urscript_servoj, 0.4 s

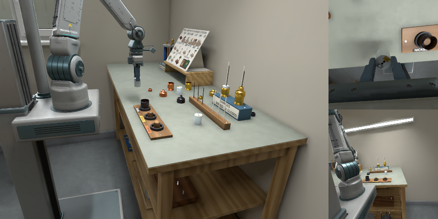R joints -67 14 -40 129 14 41 14, 370 187 139, 0 1 -100, 5 -100 -1, 33. Torso joints 551. Base. Camera 215 -931 432, 25 89 -39, 97 -26 2
servoj([-1.1717, 0.2387, -0.7006, 2.2596, 0.2482, 0.7106, 0.2463])
rq_move(180)
set_torso([0.551])
set_base([0.000, 0.000, 0.0000])

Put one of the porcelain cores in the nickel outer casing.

servoj([-1.0330, 0.2093, -0.8876, 2.3484, 0.2691, 0.6759, 0.5451])
rq_move(203)
set_base([0.000, 0.000, -0.0004])
